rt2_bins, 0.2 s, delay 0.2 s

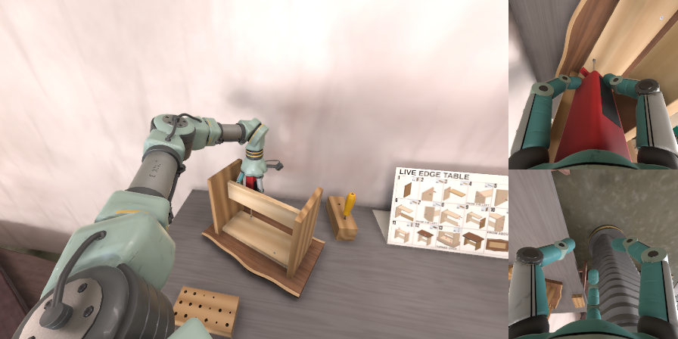R 452 -373 1217, 0 0 -100, -100 0 0, 60, tips 0 -38 147, 33 19 146, -32 19 146. L 522 506 1048, -5 -2 -100, -33 -94 3, 39, tips 0 24 145, 18 -18 145, -32 -8 145. Base. Head 45 33. Camera 87 62 1553, 59 60 -55, 71 -70 0

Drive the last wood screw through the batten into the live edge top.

0 128 128 128 128 128 128 147 128 128 128 128 128 128 128 128 128 128 128 126 128 128 128 212 128 128 128 129 129 129 129 126 129 128 128 128 128 128
